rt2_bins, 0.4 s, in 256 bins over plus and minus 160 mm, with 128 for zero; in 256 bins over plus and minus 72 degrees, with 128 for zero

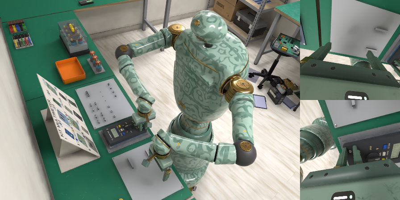R 422 22 862, 0 -1 -100, 100 -4 0, 19. L 497 278 927, 0 0 -100, -4 -100 0, 110. Base. Camera 881 688 1953, -40 -55 -73, -85 52 8

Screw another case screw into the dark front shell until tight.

0 125 127 128 128 128 199 212 128 128 128 128 128 128 0 128 128 128
